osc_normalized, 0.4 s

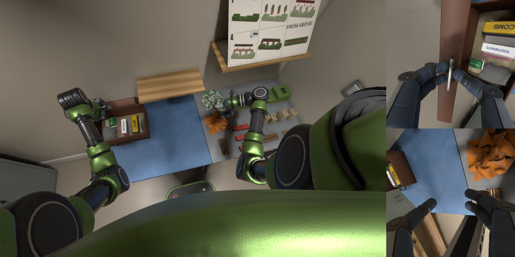R 489 -258 251, 13 48 -87, -22 -84 -50, 46, tips 0 -32 145, 12 31 147, -12 31 147. L 636 340 312, 68 0 -73, -73 0 -68, 7, tips 0 12 144, 12 -12 145, -12 -13 146. Base. Camera 93 -14 1027, 40 -10 -91, -24 -97 0

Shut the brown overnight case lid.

[0.000, 0.000, 0.000, 0.000, 0.000, 0.000, 0.26, 0.000, 0.000, 0.000, 0.000, 0.000, 0.000, 0.000, 0.000, 0.000, -0.146, 0.005, -0.113, 0.000, -0.115, 0.000, 0.89, 0.000, 0.000, 0.000, 0.000, 0.000, 0.000, 0.000, 0.000, 0.000, 0.000, 0.000, 0.000]
